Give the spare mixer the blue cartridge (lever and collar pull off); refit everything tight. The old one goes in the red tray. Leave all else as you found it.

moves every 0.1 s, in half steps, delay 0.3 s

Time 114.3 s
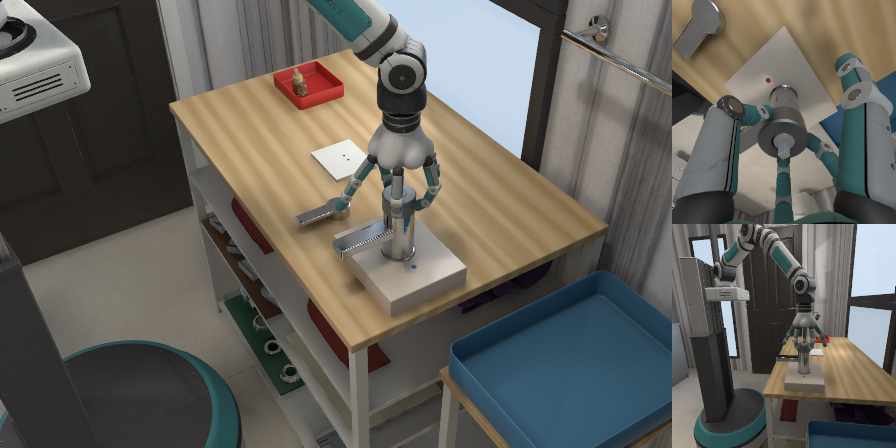C540 R518693493500600500546500411050t500468645i589471645m518527645r479527646l404469642e442562499

R496528499t500534479m483474484r521473482
R496528499
hold
R496526499
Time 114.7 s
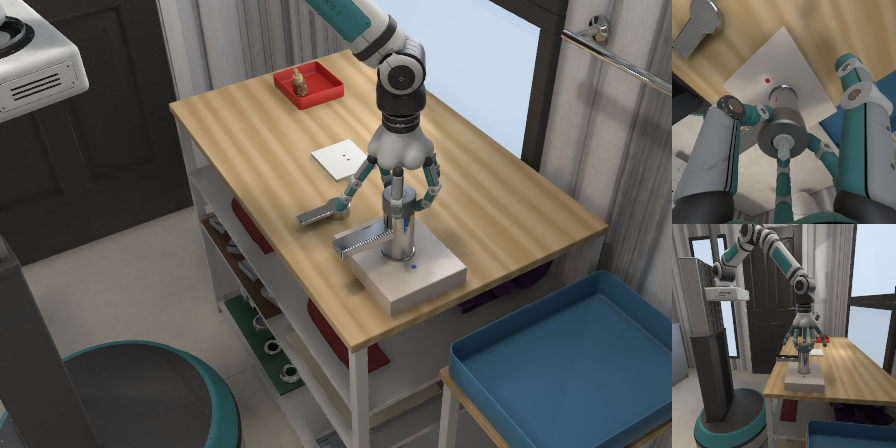C540 R518693493500600500546499411050t500468645i589471645m518527645r479527646l404469642e443562499

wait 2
R496518499
R496510499
R496502499
R496494499
hold
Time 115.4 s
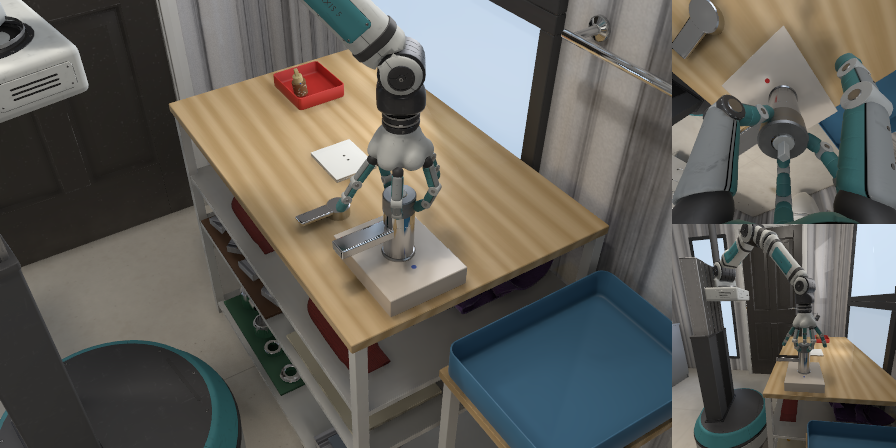C540 R518693493500600500546499411050t500468645i589471645m518527645r479527645l404469642e443562499

hold
hold
hold
Rt500519492m490486493r511485493
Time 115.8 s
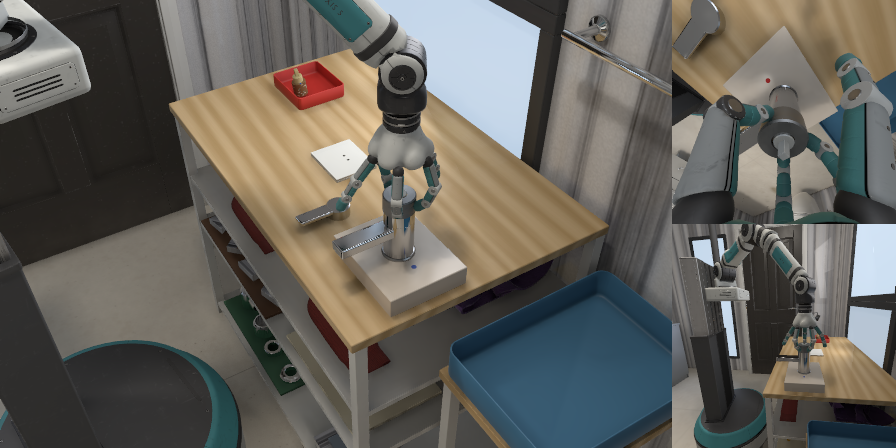C540 R518693493500600500546500411050t500468645i589471645m518527645r480528645l404469642e442562499

Rt500501500m499500500r500499500
Rt500499500m500501500r499500500
Rr500501500
Rt500500499m500500499
Rt500500499r500500499
Rt500498500m501502500r498502500
Rt500497500m501502500r498503500
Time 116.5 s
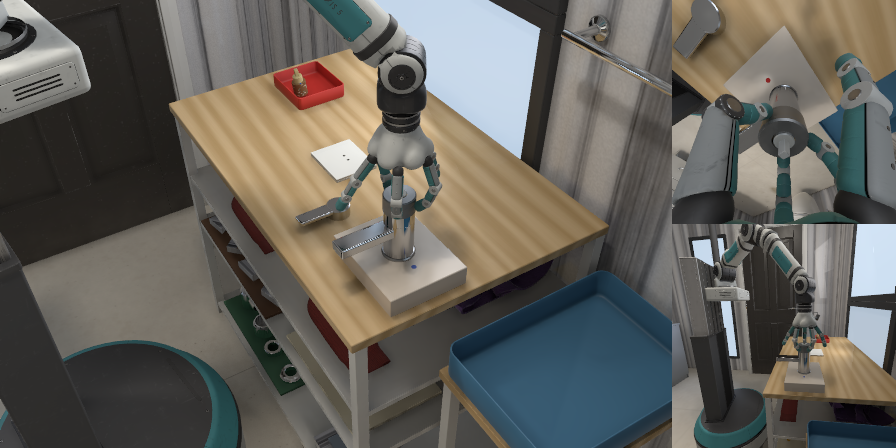C540 R518693493500600500546500411057t500464645i589471645m520530645r478530646l404469642e442561499

Rt500498500m501502500r498502500
Ri507498497m502502500l495499497
Rt500498501i515495491m502502501r499501500l491497494
Rt500497501i515495491m502502501l489496491
Ri513496491m502502501l492497493
Rt500498501i510497492r500501501l493498494
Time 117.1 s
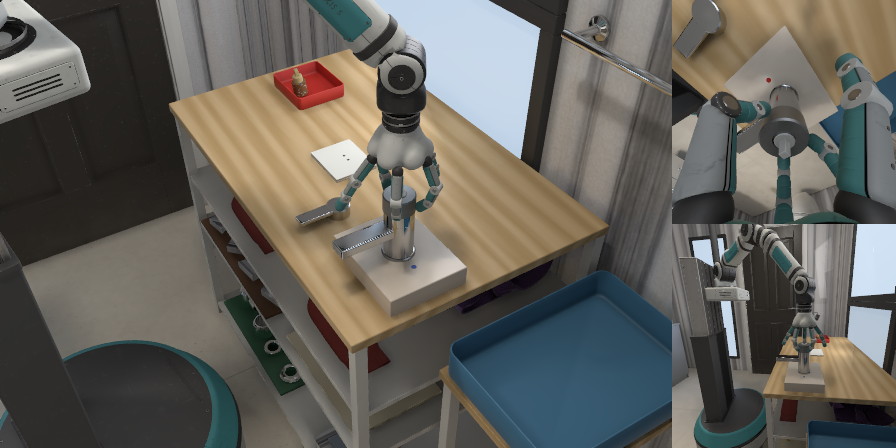C540 R518693493500600500546500411061t500462645i593470643m522532645r476532646l401468641e442561499

Ri507498494l495498495
R497486501t500496500m503503500r498504500
R497466501t500495500m503504500r497504500l497499497
R497446501t500501500i501500499m500499500r500499500l496499497
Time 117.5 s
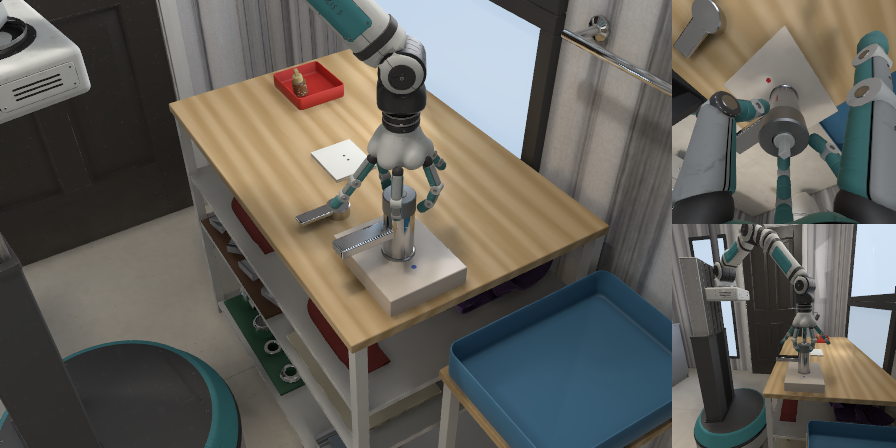C540 R518693493500600500546500411066t500459646i609464633m524534646r476533646l394466636e442561499

R497434501i501500499m499498500r501498500
R492440509t500503500l495499496
R482458522l496499497
R469480542l496499496
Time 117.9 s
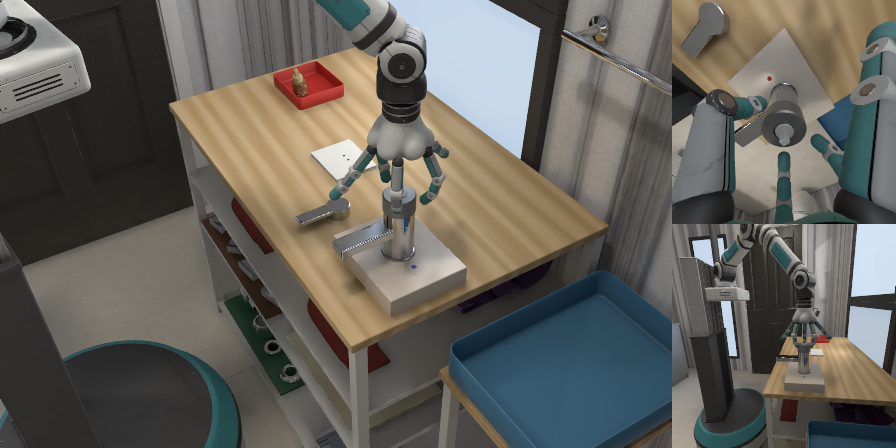C540 R518685493500600500546500411071t500457647i612464630m525535647r474535647l394465635e439555499

R455504561
R445526579500498500500l496499496
R438546586l496499496
R437562588500498500500
